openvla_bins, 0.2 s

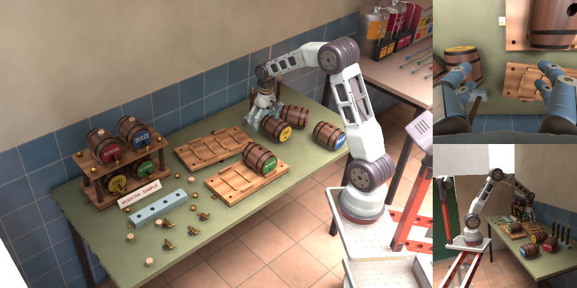R 209 -104 1969, 0 78 63, -76 41 -50, 109, tips 18 -63 147, 18 63 147, -18 62 147, -18 -63 147. Base. Camera 1329, 0 -78 -63

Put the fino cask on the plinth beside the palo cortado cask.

146 117 158 127 128 128 222 128 128 128 128 128 128 128 128 128 128 128 128 128 128 128
